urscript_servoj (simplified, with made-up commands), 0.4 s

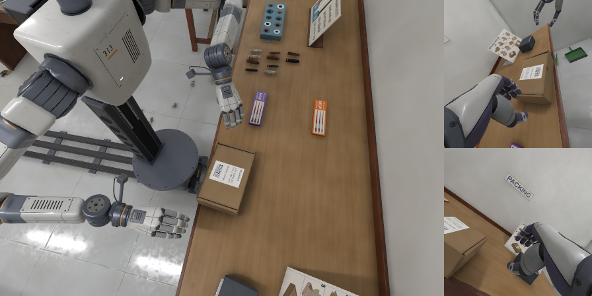R joints -56 64 28 128 134 10 -72, 452 -368 971, 65 15 -74, 72 17 67, 52, tips 15 13 124, 21 80 125, 4 80 125, -13 81 122, -28 83 109. L joints 70 44 -85 126 46 -51 39, 456 20 965, 11 -13 -98, -61 77 -17, 42, tips 15 -19 125, 21 -75 126, 4 -75 126, -12 -76 122, -28 -77 109. Torso joints 726. Base. Camera 629 -393 1676, -18 38 -90, 93 38 -3
right: servoj([-0.9783, 1.1123, 0.4961, 2.2259, 2.3327, 0.1772, -1.2572])
right: rq_move(117)
right: set_thumb([0.015, 0.013, 0.124])
right: set_index([0.021, 0.080, 0.125])
right: set_middle([0.004, 0.080, 0.125])
right: set_ring([-0.013, 0.081, 0.122])
right: set_little([-0.028, 0.083, 0.109])
left: servoj([1.2208, 0.7748, -1.4858, 2.1959, 0.7993, -0.8905, 0.6737])
left: rq_move(145)
left: set_thumb([0.015, -0.019, 0.125])
left: set_index([0.021, -0.075, 0.126])
left: set_middle([0.004, -0.075, 0.126])
left: set_ring([-0.012, -0.076, 0.122])
left: set_little([-0.028, -0.077, 0.109])
set_torso([0.726])
set_base([0.000, 0.000, 0.0000])

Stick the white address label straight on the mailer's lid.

halt
